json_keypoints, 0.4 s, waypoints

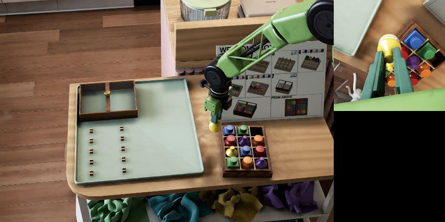R 759 -37 128, 1 0 -100, -6 -100 0, 14. Base. Camera 253 1066 1436, 38 -58 -72, -84 -54 0
{"arm": {"points": [758.2, -37.7, 248.3, 759.9, -20.2, 128.3, 757.8, -54.5, 128.2]}, "base": [0.0, 0.0, 0.000]}

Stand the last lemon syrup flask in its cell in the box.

{"arm": {"points": [641.8, -150.7, 232.9, 642.5, -140.6, 112.9, 641.4, -160.8, 112.9]}}
